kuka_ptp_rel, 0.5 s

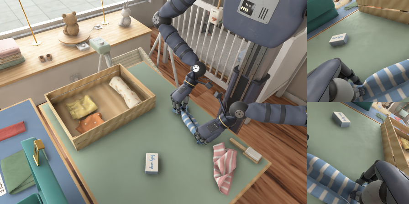R joints 21 38 -93 109 -19 -72 113, 304 -95 817, 2 17 -98, 98 -19 -1, 0, tips 16 38 125, 18 54 126, 7 44 65, -10 41 58, -22 41 52. L joints 3 33 -59 104 -4 -44 62, 345 61 817, -7 -23 -97, -97 22 2, 0, tips 14 -40 125, 17 -56 126, 7 -44 64, -9 -41 57, -21 -41 52. Torso joints 878. Base. Camera 872 329 1604, -46 -51 -72, -76 65 3

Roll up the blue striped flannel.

R: PTP_REL {A1 -0.11, A2 -0.07, A3 -0.03, A4 0.05, A5 -0.12, A6 -0.15, A7 0.02}
R: SET_middle({middle_x 0.0, middle_y 1.0, middle_z -0.9})
R: SET_ring({ring_x 0.1, ring_y 0.9, ring_z -1.5})
R: SET_little({little_x -0.5, little_y 1.3, little_z -1.0})
L: PTP_REL {A1 -0.32, A2 0.16, A3 0.07, A4 0.25, A5 -0.25, A6 0.02, A7 0.11}
L: SET_middle({middle_x 0.0, middle_y -1.0, middle_z 0.1})
L: SET_ring({ring_x -0.7, ring_y -1.7, ring_z -1.6})
L: SET_little({little_x -0.3, little_y -0.8, little_z -1.0})
